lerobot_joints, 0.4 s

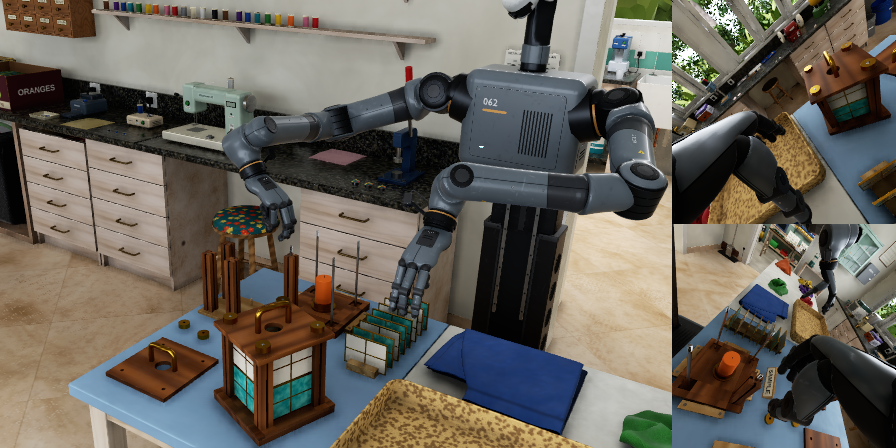R joints 15 67 -5 88 103 -88 -71, 504 -425 238, -2 0 -100, 21 98 0, 38, tips 17 19 123, 26 74 125, 6 74 124, -13 41 66. L joints 64 33 -59 86 -142 76 -117, 606 -19 237, 0 0 -100, -100 0 0, 96, tips 17 13 122, 29 -106 123, 6 -107 125, -18 -107 121. Torso joints 787. Base. Camera 1637 427 824, -79 -48 -37, -53 85 3
{"right_j1.pos": 15.2, "right_j2.pos": 66.5, "right_j3.pos": -5.4, "right_j4.pos": 88.0, "right_j5.pos": 102.6, "right_j6.pos": -88.2, "right_j7.pos": -70.6, "right_grip.pos": 39, "right_thumb_x.pos": 17.0, "right_thumb_y.pos": 19.5, "right_thumb_z.pos": 123.5, "right_index_x.pos": 26.0, "right_index_y.pos": 73.7, "right_index_z.pos": 124.7, "right_middle_x.pos": 5.6, "right_middle_y.pos": 73.8, "right_middle_z.pos": 124.5, "right_ring_x.pos": -13.2, "right_ring_y.pos": 40.6, "right_ring_z.pos": 65.7, "left_j1.pos": 63.9, "left_j2.pos": 33.3, "left_j3.pos": -59.5, "left_j4.pos": 85.9, "left_j5.pos": -141.7, "left_j6.pos": 75.8, "left_j7.pos": -116.9, "left_grip.pos": 100, "left_thumb_x.pos": 16.9, "left_thumb_y.pos": 12.6, "left_thumb_z.pos": 122.0, "left_index_x.pos": 29.1, "left_index_y.pos": -106.0, "left_index_z.pos": 123.5, "left_middle_x.pos": 5.6, "left_middle_y.pos": -106.9, "left_middle_z.pos": 124.6, "left_ring_x.pos": -18.0, "left_ring_y.pos": -107.0, "left_ring_z.pos": 121.0, "t1.pos": 786.9, "forward.pos": 0.0, "left.pos": 0.0, "turn_left.pos": 0.0}

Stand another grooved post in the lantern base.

{"right_j1.pos": 18.2, "right_j2.pos": 69.1, "right_j3.pos": -2.5, "right_j4.pos": 82.5, "right_j5.pos": 96.4, "right_j6.pos": -77.6, "right_j7.pos": -47.8, "right_grip.pos": 40, "right_thumb_x.pos": 17.1, "right_thumb_y.pos": 19.2, "right_thumb_z.pos": 123.5, "right_index_x.pos": 26.3, "right_index_y.pos": 73.7, "right_index_z.pos": 124.7, "right_middle_x.pos": 5.6, "right_middle_y.pos": 73.8, "right_middle_z.pos": 124.4, "right_ring_x.pos": -13.3, "right_ring_y.pos": 40.6, "right_ring_z.pos": 66.4, "left_j1.pos": 63.9, "left_j2.pos": 33.4, "left_j3.pos": -59.4, "left_j4.pos": 86.0, "left_j5.pos": -141.6, "left_j6.pos": 75.8, "left_j7.pos": -116.9, "left_grip.pos": 100, "left_thumb_x.pos": 16.8, "left_thumb_y.pos": 12.6, "left_thumb_z.pos": 122.0, "left_index_x.pos": 29.1, "left_index_y.pos": -105.9, "left_index_z.pos": 123.5, "left_middle_x.pos": 5.6, "left_middle_y.pos": -106.9, "left_middle_z.pos": 124.6, "left_ring_x.pos": -18.0, "left_ring_y.pos": -107.0, "left_ring_z.pos": 121.0, "t1.pos": 786.8, "forward.pos": 0.0, "left.pos": 0.0, "turn_left.pos": 0.0}
